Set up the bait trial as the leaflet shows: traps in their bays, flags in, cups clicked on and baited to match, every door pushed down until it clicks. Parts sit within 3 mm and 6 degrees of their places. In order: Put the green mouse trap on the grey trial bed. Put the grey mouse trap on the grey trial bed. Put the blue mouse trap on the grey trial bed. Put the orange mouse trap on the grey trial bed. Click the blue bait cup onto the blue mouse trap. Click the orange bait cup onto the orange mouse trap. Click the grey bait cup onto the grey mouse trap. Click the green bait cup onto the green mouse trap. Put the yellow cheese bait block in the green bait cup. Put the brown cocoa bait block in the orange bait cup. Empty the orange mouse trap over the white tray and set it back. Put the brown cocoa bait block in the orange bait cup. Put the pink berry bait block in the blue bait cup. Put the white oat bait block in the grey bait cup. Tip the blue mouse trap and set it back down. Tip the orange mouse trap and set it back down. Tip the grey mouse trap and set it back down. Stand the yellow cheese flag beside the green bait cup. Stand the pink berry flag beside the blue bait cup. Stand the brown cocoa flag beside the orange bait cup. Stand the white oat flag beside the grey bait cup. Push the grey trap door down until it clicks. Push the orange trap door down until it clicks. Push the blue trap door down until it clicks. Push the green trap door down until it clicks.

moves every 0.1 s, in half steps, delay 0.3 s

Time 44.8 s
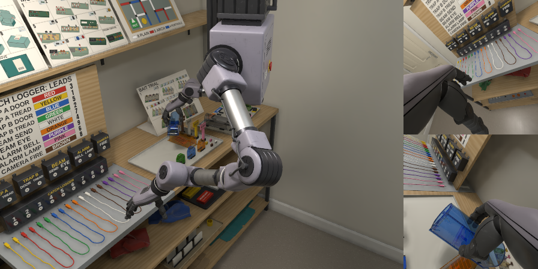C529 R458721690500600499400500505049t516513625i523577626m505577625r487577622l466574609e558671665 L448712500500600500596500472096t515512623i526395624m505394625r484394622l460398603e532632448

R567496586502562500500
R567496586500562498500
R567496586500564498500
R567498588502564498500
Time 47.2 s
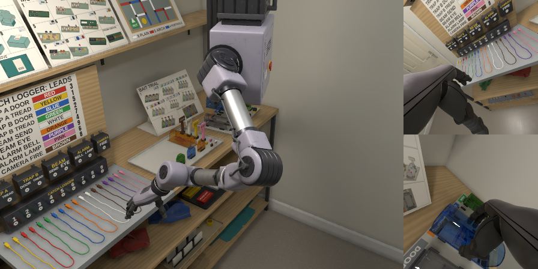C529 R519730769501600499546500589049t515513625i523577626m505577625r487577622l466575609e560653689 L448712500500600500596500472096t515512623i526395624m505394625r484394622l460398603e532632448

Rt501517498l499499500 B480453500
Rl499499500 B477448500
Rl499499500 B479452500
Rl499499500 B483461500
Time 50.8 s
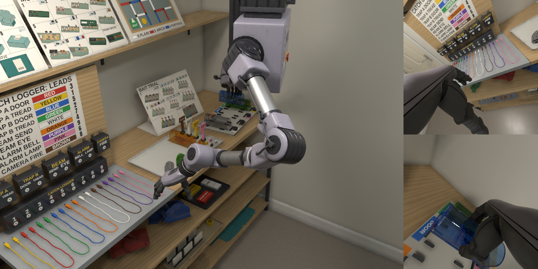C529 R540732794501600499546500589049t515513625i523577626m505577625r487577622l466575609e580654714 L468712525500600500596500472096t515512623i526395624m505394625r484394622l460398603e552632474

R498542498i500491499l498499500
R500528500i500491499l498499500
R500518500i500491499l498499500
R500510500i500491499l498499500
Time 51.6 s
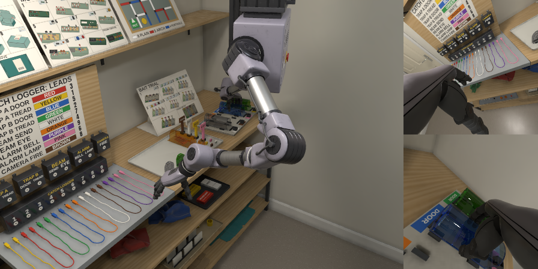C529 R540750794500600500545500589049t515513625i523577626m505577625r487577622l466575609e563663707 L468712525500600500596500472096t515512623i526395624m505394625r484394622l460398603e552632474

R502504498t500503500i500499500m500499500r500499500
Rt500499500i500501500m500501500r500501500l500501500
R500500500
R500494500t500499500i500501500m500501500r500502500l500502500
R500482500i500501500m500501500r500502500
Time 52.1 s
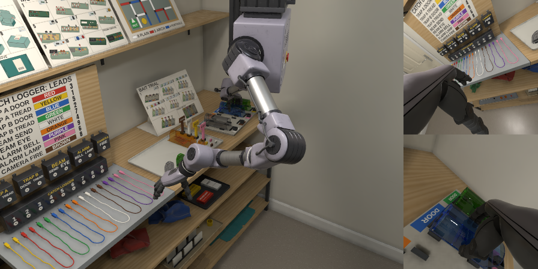C529 R541751794500600500545500589050t516512625i523578626m505577625r487577622l466575609e563663707 L468712525500600500596500472096t515512623i526395624m505394625r484394622l460398603e552632474

R500468500t500496500i500504500m500504500r500504500l499504500
R500452500t500494500i501508500m500508500r499508500l498509500
R495440495500494502500t500492500i501510500m500510500r499510500l498510501
R483428481500478502500t500491500i501511500m500511500r499512500l498509500
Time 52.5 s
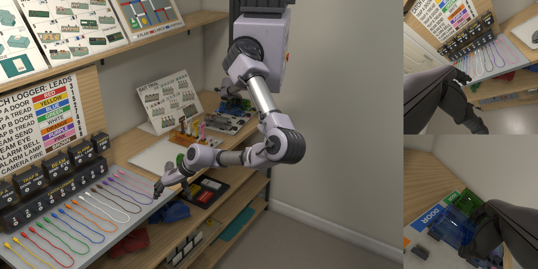C529 R541749794500600500546499589054t515510625i523580626m505579626r486579622l466576609e567662708 L468712525500600500596500472096t515512623i526395624m505394625r484394622l460398603e552632474

R467428461500462500500t500490500i501510500m500511500r499511500l498511497
R454452444498448500500t500489500i501510500m500511500r499511500l498511496
R447478437498440500500i501507499m500509499r499508500
R444492432498434502500t500497500m500505500
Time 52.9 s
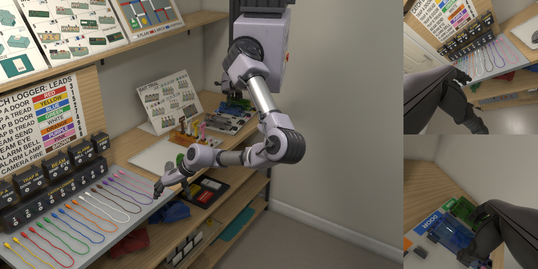C529 R538736791500600501537499593075t515501625i525592626m505591626r485591622l463589609e584655712 L468712525500600500596500472096t515512623i526395624m505394625r484394622l460398603e552632474

R446494433498436502500m500502500
R445494435498436502500i500501500
R444492432500434500500
R443494434500436502500
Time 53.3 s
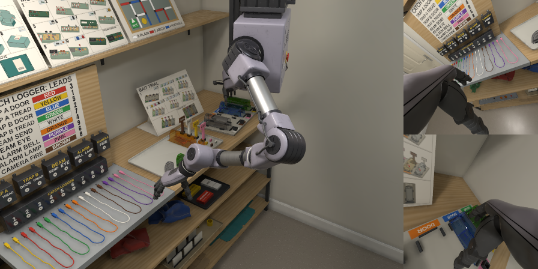C529 R528731778500600501496499600094t515492624i525600625m505601625r484601622l461598605e593651711 L468712525500600500596500472096t515512623i526395624m505394625r484394622l460398603e552632474

R443494434498436502500
R443494434498436502500
R445492437500436500500
R445494435500436500500
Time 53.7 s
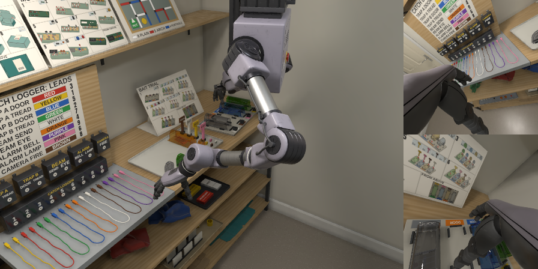C529 R516729764500600501452500588093t515493624i525601625m505601625r484601622l461598605e597650709 L468712525500600500596500472096t515512623i526395624m505394625r484394622l460398603e552632474

R443492434500436502500
R443492434498436502500
R443492436498436502500
R443494436500436500500
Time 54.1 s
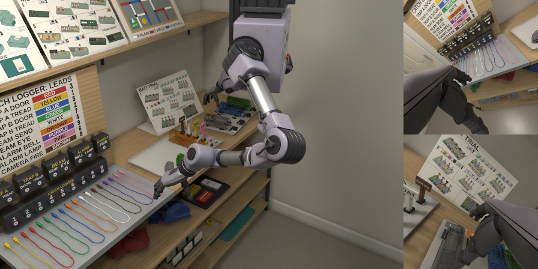C529 R507728753501600501422500562093t515493624i525601625m505601625r484601622l461598605e597651708 L468712525500600500596500472096t515512623i526395624m505394625r484394622l460398603e552632474

R443492434500436500500
R443492434498436500500
R443492436498436502500
R443492434498436502500
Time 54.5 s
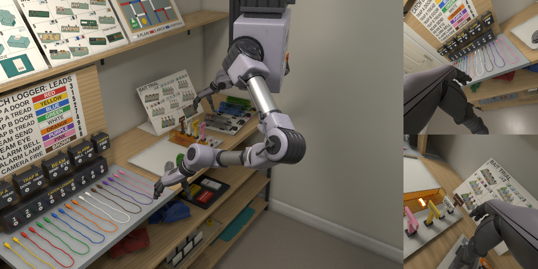C529 R495727739500600500402500522093t515493624i525601625m505601625r484601622l461598605e592655707 L468712525500600500596500472096t515512623i526395624m505394625r484394622l460398603e552632474

R443492434498436500500
R441492434498434500500
R443494436500436500500
R441500434500436500500
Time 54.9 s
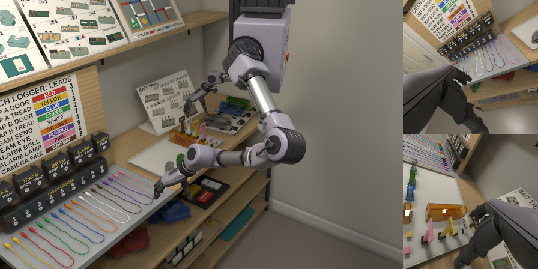C529 R484725726500600500403500477093t515493624i525601625m505601625r484601622l461598605e581661705 L468712525500600500596500472096t515512623i526395624m505394625r484394622l460398603e553632474

R445514437498440500500
R455546449498450500500
R468568463500464500500
R482568476500480500500
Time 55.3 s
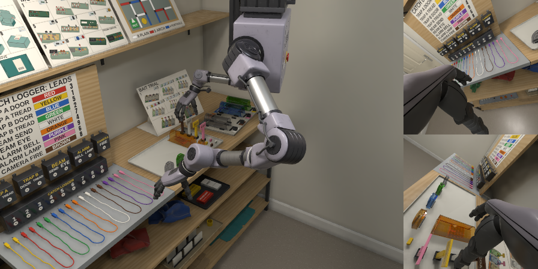C529 R473725712500600501424500435093t515493624i525601625m505601625r484601622l461598605e563670697 L468712525500600500596500472096t515512623i526395624m505394625r484394622l460398603e553632474

R494548491500492500500
R500524500
hold
hold
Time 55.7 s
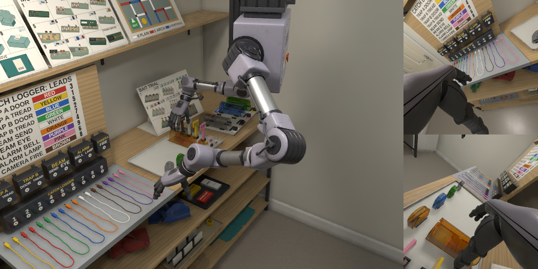C529 R466736704500600500444500417093t515493624i525601625m505601625r484601622l461598605e546673688 L468712525500600500596500472096t515512623i526395624m505394625r484394622l460398603e553632474

R500500500
hold
hold
hold
R500522500t500501500i500497500m500498500r500498500l500499500
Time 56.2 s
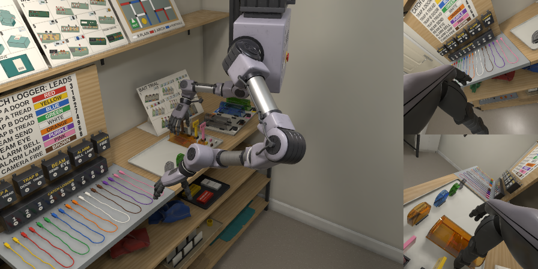C529 R466739704500600500445500417093t515493624i525601625m505601625r484601622l461598605e544673687 L468712525500600500596500472096t515512623i526395624m505394625r484394622l460398603e552632474

R500544500t500505500i499494500m500495500r500495500l501497502
R500556498t500508500i499491500m500491500r501492500l501494503
R500554500t500510500i499490500m500489500r501490500
R500544500t500510500i499490500m500489500r501489500l501495502
R500528500t500510500i499489500m500489500r501489500l501494502
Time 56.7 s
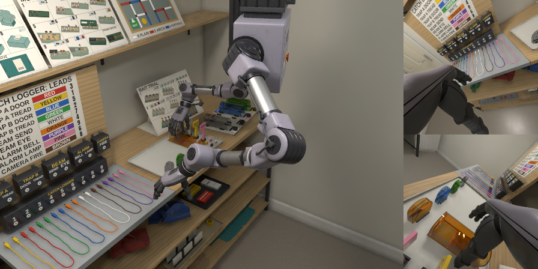C529 R466745704500600499444500417086t515496625i525596626m505598625r485598622l462596606e543673687 L468712525500600500596500472096t515512623i526395624m505394625r484394622l460398603e552632474

R500514500t499510500i499489500m500489500r501489500l502491501
R500506500t499510500i499489500m500489500r501489500l502490501
R500502500t500509500i500495500m500495500r500495500l502490500
Rt500498500i500499500r500495500l501496500
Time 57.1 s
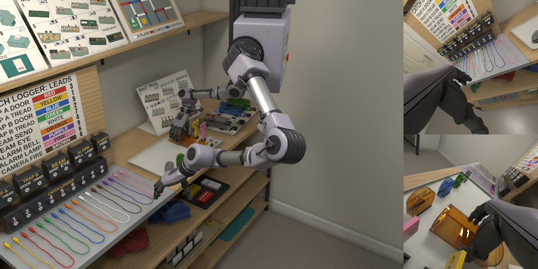C529 R466753704500600500444500417061t516508625i524583626m505584626r486584622l463589609e538672686 L468712525500600500596500472096t515512623i526395624m505394625r484394622l460398603e552632474

Rt500504499i500497499r500496500l501495500
Rt501510499i500494499m500497499r500498499l501495500
R500496502t501517498i499492499m500496499r500498499
R500476500t501516498
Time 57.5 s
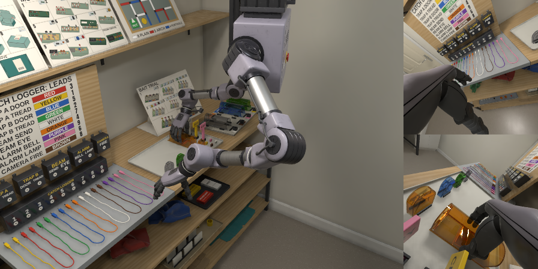C529 R466753703500600500444500417052t515511625i523578626m505578626r487576622l465578609e537672686 L468712525500600500596500472096t515512623i526395624m505394625r484394622l460398603e552632474

R500450500t501517498i499490499m500494499r500499500l501497500
R500422500l500499500
R500402502
R503390507500506498500m500495499r500498500
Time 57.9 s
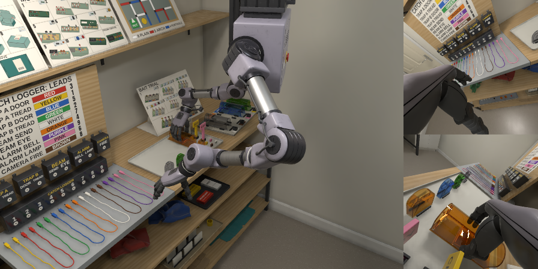C529 R466748704500600500444500417050t515513624i523578625m505577625r487576621l466574609e541673686 L468712525500600500596500472096t515512623i526395624m505394625r484394622l460398603e552632474

R510390512498514498500
R523408527498532500500
R535432539500548500500
R544468545500558500500
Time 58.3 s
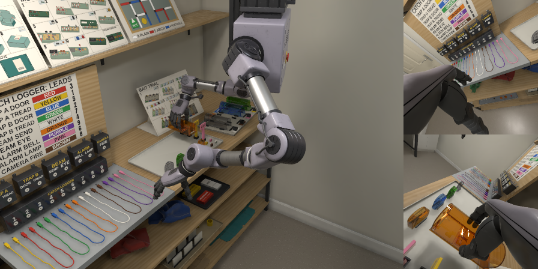C529 R466730704500600501442501418049t515512624i523577625m505577625r487576622l466574609e547673689 L468712525500600500596500472096t515512623i526395624m505394625r484394622l460398603e552632474

R544490547498562500500
R546502549498564500500
R544504549500562502500
R546506549502562500500
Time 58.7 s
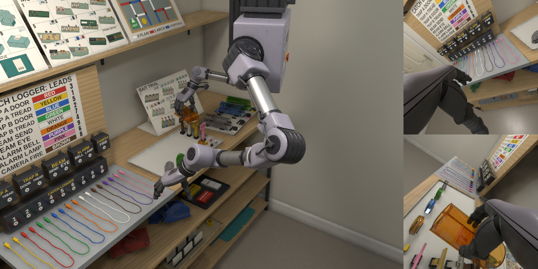C529 R473718712501600500418501443049t515512624i523577625m505577625r487576622l466574609e564669698 L468712525500600500596500472096t515512623i526395624m505394625r484394622l460398603e552632474

R546506549502562500500
R546506549502562500500
R546506549502562500500
R546506549500562500500
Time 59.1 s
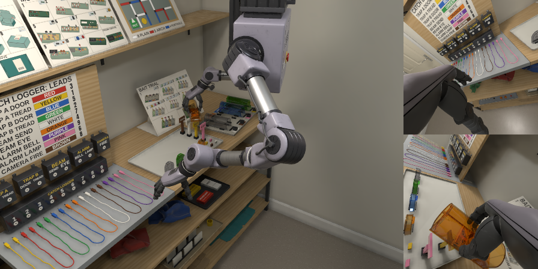C529 R484719723501600500401501490049t515512625i523577625m505577625r487576622l466574609e584661704 L468712525500600500596500472096t515512623i526395624m505394625r484394622l460398603e552632474

R546506549502564500500
R546506549502562500500
R547508550502564498500
R547506552502562498500
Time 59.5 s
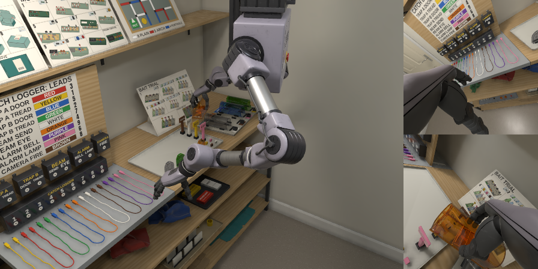C529 R492720732500600499404501527049t515512625i523577625m505577625r487576622l466574609e591657705 L468712525500600500596500472096t515512623i526395624m505394625r484394622l460398603e552632474

R544506549502562498500
R546508549502562498500t500517498
R545506551502564498500
R547506552500564498500
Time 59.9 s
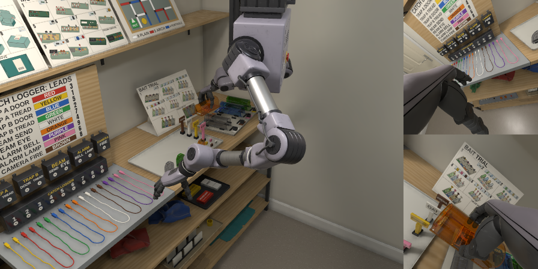C529 R501721742500600500425500566049t515512625i523577625m505577625r487576622l466574609e596655704 L468712525500600500596500472096t515512623i526395624m505394625r484394622l460398603e552632474

R547506552500564498500
R545504551502562498500
R546504549502562498500
R545504551502564498500
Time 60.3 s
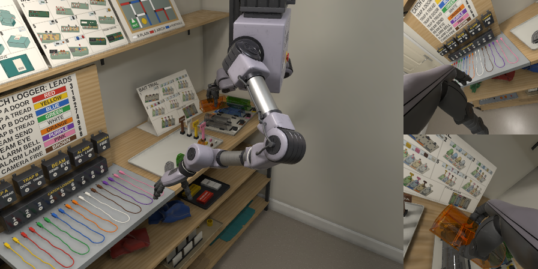C529 R510722752500600499461501592049t515512625i523577625m505577625r487576622l466574609e596655704 L468712525500600500596500472096t515512623i526395624m505394625r484394622l460398603e552632474

R545508551500564498500
R547522550500564498500
R546540547500560498500
R536566535500548498500
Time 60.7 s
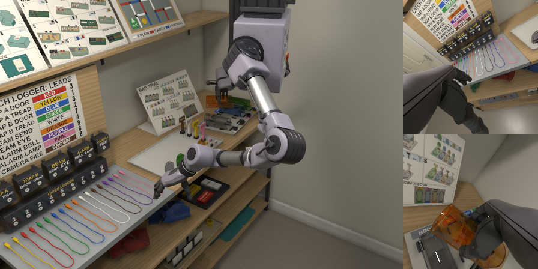C529 R520723764500600500510500599049t515512625i523577625m505577625r487576622l466574609e592655706 L468712525500600500596500472096t515512623i526395624m505394625r484394622l460398603e552632474

R524586525500532498500
R511580508500516498500
R504560501
R500530500
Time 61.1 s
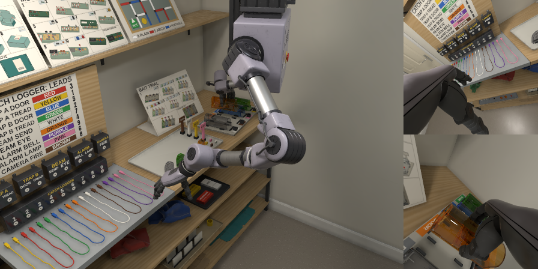C529 R527733771500600500541500591049t515512625i523577625m505577625r487576622l466574609e585660705 L468712525500600500596500472096t515512623i526395624m505394625r484394622l460398603e552632474

hold
hold
hold
hold
